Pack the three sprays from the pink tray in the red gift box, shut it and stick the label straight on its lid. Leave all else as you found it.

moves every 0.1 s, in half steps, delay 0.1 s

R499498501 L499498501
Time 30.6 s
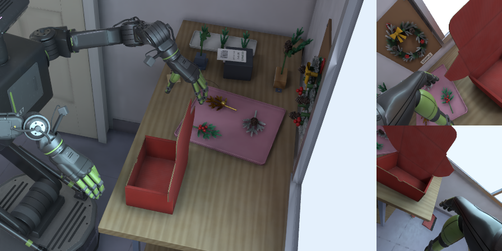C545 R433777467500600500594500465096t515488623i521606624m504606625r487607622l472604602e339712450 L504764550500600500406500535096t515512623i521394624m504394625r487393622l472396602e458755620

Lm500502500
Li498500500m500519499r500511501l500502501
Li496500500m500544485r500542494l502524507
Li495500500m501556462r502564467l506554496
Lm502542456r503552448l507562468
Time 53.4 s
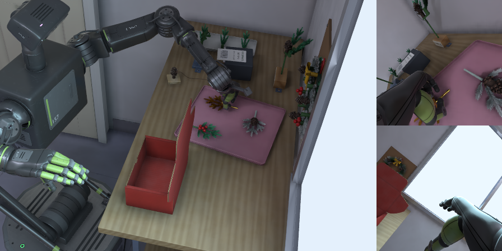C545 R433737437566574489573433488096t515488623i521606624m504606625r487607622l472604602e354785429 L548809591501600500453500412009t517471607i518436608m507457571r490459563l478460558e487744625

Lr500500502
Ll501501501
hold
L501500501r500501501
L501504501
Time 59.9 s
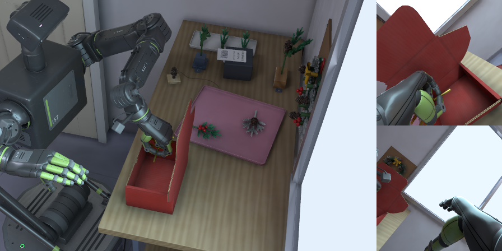C545 R433737436566574489573433488096t515488623i521606624m504606625r487607622l472604602e354785429 L484782495499600501405499532000t518463606i519448608m507455563r490458556l478458551e477727577

L498570477
L502582493t500495498r500499499e509536481
L503586500e510536485
L503576503e510536488
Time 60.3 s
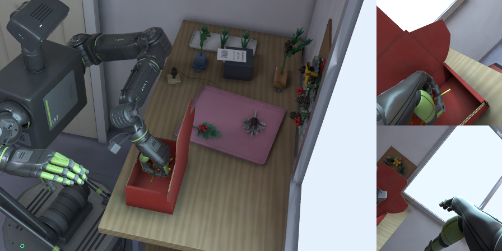C545 R433737436566574489573433488096t515488623i521606624m504606625r487607622l472604602e354785429 L484798489500600501407500537000t518463606i519448608m507455563r490457556l478458551e480736572

L501560504e507530490
L500540503e505520493
L500524503e502512493
L500510503500500500500
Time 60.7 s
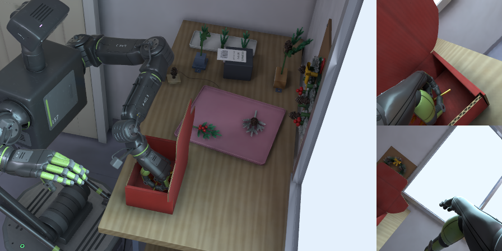C545 R433737436566574489573433488096t515488623i521606624m504606625r487607622l472604602e354785429 L484811489500600500407500537000t518463606i519448608m507455563r490457556l478458551e481740571

hold
hold
L500494503t500496499i501505497
L500492503t500499500i500502499
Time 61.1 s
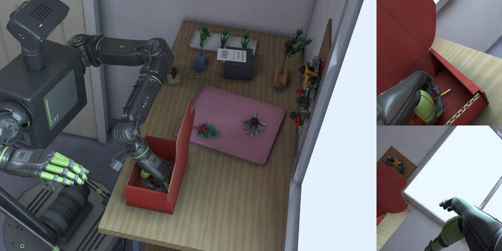C545 R433737436566574489573433488096t515488623i521606624m504606625r487607622l472604602e354785429 L484811489500600500407500537000t518463606i519448608m507455563r490457556l478458551e481741570

L500492503t500501500i500499500
L500490503t500503500i500497500
L500480503t500505500i499495500
L499466501t500511502i499487500m500501505r500502504l501502502
